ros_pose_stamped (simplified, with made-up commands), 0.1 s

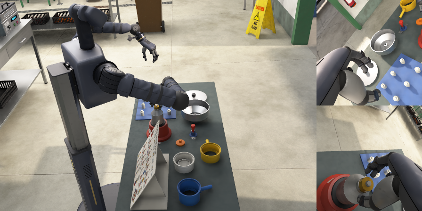R 403 30 213, -1 0 -100, -25 97 0, 47, tips 16 15 125, 24 77 126, 7 77 125, -10 41 66, -21 39 60. L 540 341 365, -2 -2 -100, -57 82 0, 47, tips 15 -15 124, 24 -78 126, 6 -78 126, -10 -40 66, -21 -39 60. Base. Camera -336 -1480 1336, 37 74 -55, 87 -49 -7
right_pose: {position: {x: 0.4034, y: 0.0296, z: 0.2133}, orientation: {x: 0.129, y: -0.992, z: 0.000, w: 0.003}}
right_gripper: {position: 0.0470}
right_thumb: {thumb_x: 0.0159, thumb_y: 0.0153, thumb_z: 0.1245}
right_index: {index_x: 0.0240, index_y: 0.0775, index_z: 0.1258}
right_middle: {middle_x: 0.0066, middle_y: 0.0771, middle_z: 0.1251}
right_ring: {ring_x: -0.0098, ring_y: 0.0407, ring_z: 0.0655}
right_little: {little_x: -0.0210, little_y: 0.0394, little_z: 0.0595}
left_pose: {position: {x: 0.5399, y: 0.3412, z: 0.3650}, orientation: {x: 0.298, y: -0.955, z: 0.005, w: 0.013}}
left_gripper: {position: 0.0474}
left_thumb: {thumb_x: 0.0146, thumb_y: -0.0154, thumb_z: 0.1243}
left_index: {index_x: 0.0237, index_y: -0.0780, index_z: 0.1256}
left_middle: {middle_x: 0.0058, middle_y: -0.0777, middle_z: 0.1255}
left_ring: {ring_x: -0.0100, ring_y: -0.0403, ring_z: 0.0660}
left_little: {little_x: -0.0211, little_y: -0.0387, little_z: 0.0598}
base: {forward: 0.0000, left: 0.0000, turn_left: 0.000}

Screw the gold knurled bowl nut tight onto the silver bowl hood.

right_pose: {position: {x: 0.4033, y: 0.0296, z: 0.2132}, orientation: {x: 0.128, y: -0.992, z: 0.000, w: 0.003}}
right_gripper: {position: 0.0395}
right_thumb: {thumb_x: 0.0149, thumb_y: 0.0203, thumb_z: 0.1245}
right_index: {index_x: 0.0240, index_y: 0.0705, index_z: 0.1258}
right_middle: {middle_x: 0.0066, middle_y: 0.0711, middle_z: 0.1251}
right_ring: {ring_x: -0.0098, ring_y: 0.0407, ring_z: 0.0649}
right_little: {little_x: -0.0208, little_y: 0.0395, little_z: 0.0597}
left_pose: {position: {x: 0.5397, y: 0.3416, z: 0.3651}, orientation: {x: 0.298, y: -0.955, z: 0.005, w: 0.013}}
left_thumb: {thumb_x: 0.0149, thumb_y: -0.0150, thumb_z: 0.1242}
left_index: {index_x: 0.0236, index_y: -0.0781, index_z: 0.1256}
left_middle: {middle_x: 0.0058, middle_y: -0.0778, middle_z: 0.1256}
left_ring: {ring_x: -0.0100, ring_y: -0.0404, ring_z: 0.0652}
left_little: {little_x: -0.0208, little_y: -0.0387, little_z: 0.0599}
base: {forward: -0.0001, left: 0.0000, turn_left: 0.000}
